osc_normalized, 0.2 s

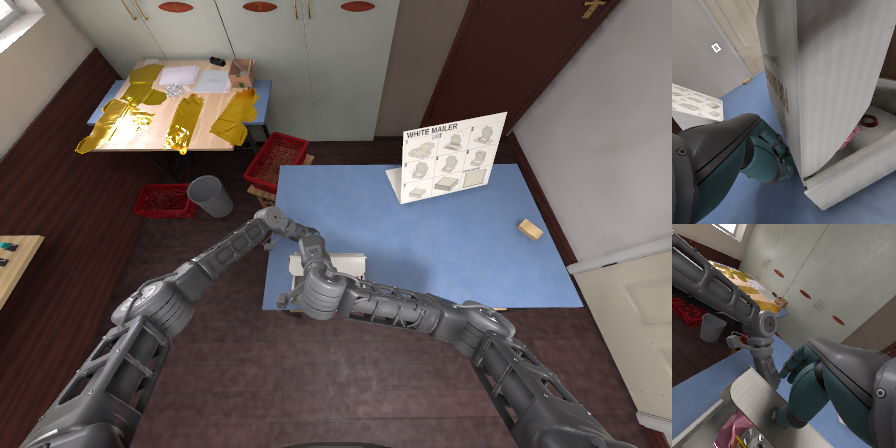R 415 71 1019, 14 4 -99, 96 23 15, 45, tips 14 17 124, 21 76 126, 4 77 125, -12 77 122. L 508 92 815, -10 -7 -99, 2 100 -7, 0, tips 15 -42 124, 24 -52 125, 6 -50 126, -10 -41 60. Base. Head 0 64. Camera 222 0 1621, 44 0 -90, 0 -100 0

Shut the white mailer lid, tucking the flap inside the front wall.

[-0.088, 0.001, -0.054, 0.012, -0.059, -0.003, 0.07, 0.000, 0.000, 0.000, 0.000, 0.000, 0.000, 0.000, 0.000, 0.000, 0.000, 0.000, 0.000, -0.003, -0.011, 0.000, 0.000, 0.000, 0.000, 1.00, 0.000, 0.000, 0.000, 0.000, 0.000, 0.000, 0.000, 0.000, 0.000, 0.000, 0.000, 0.000, 0.000, 0.000, 0.000, 0.000, 0.000]
